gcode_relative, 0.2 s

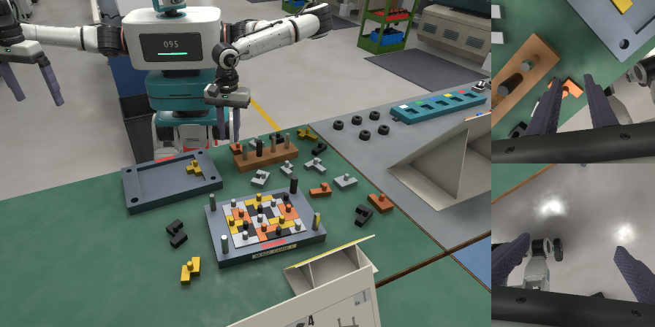R 360 -371 218, 0 0 -100, -26 -97 0, 128. L 381 191 82, 1 -1 -100, -25 -97 0, 34. Base. Camera 1211 239 638, -78 0 -63, 2 100 -2

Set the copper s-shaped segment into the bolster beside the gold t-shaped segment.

T2 G91 G1 X-15.2 Y16.4 Z-11.7
